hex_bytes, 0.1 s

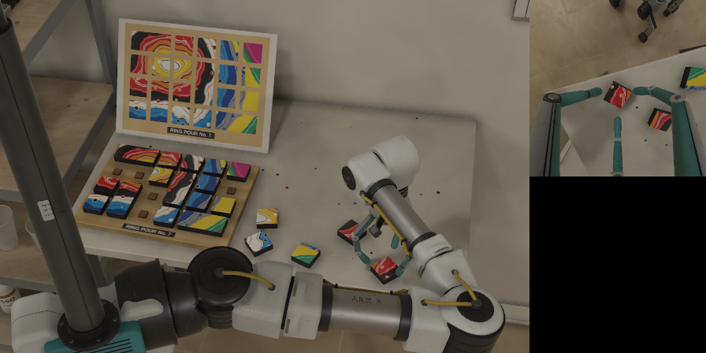R 185 1307 1063, 0 100 0, -52 0 86, 69, tips 0 -40 199, 35 20 199, -36 21 199. Base. Camera 1356, -4 70 71, 100 6 0

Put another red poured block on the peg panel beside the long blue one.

7FF80383B8008037F19B4800800800800800800800800800800800800
